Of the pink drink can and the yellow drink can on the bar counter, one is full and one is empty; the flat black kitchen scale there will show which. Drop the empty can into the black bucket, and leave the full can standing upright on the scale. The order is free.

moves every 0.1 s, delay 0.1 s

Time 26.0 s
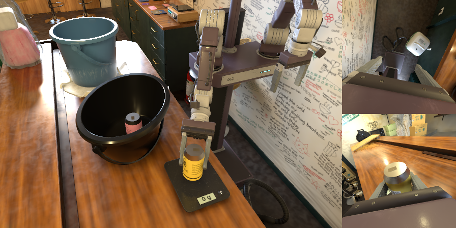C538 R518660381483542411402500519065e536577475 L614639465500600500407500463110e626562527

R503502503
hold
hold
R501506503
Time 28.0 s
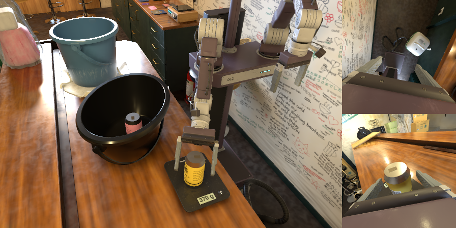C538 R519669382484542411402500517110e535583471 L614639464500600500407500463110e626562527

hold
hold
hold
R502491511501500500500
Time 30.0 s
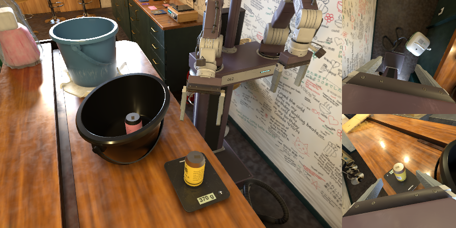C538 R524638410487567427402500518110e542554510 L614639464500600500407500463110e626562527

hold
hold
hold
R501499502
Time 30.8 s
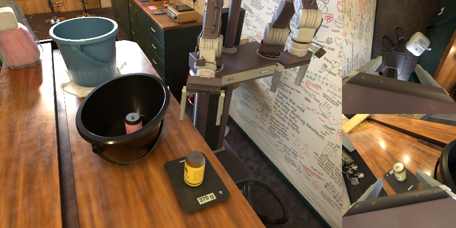C538 R524638410486567427402499518110e542554509 L614639465500600500407500463110e626562527

hold
hold
hold
hold
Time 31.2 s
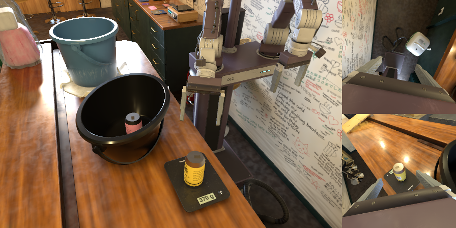C538 R524638410486567427402499518110e542554509 L614639465500600500407500463110e626562527

hold
hold
hold
hold
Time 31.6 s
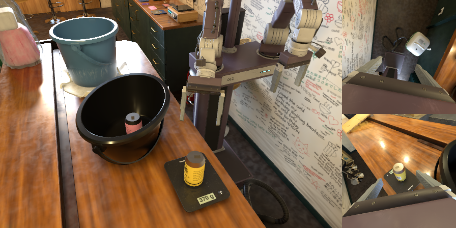C538 R524638410486567427402499518110e542554509 L614639465500600500407500463110e626562527

done
